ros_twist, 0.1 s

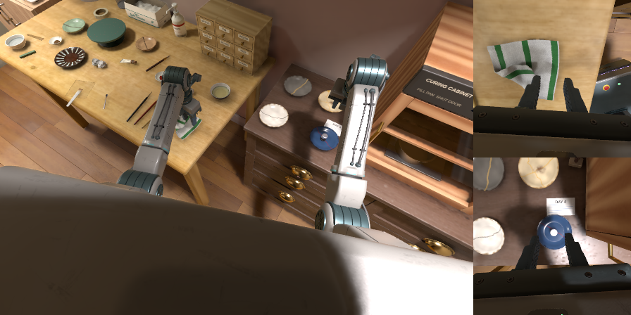R 668 -218 925, 33 -10 -94, -29 -96 0, 38. L 614 306 785, 0 0 -100, -41 -91 0, 35. Camera 117 14 1520, 45 10 -89, 21 -98 0

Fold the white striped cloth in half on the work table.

right_twist: {linear: {x: 0.000, y: 0.000, z: 0.000}, angular: {x: 0.00, y: 0.00, z: 0.00}}
right_gripper: {position: 0.038}
left_twist: {linear: {x: -0.008, y: 0.014, z: -0.082}, angular: {x: 0.00, y: -0.03, z: -0.05}}
left_gripper: {position: 0.026}
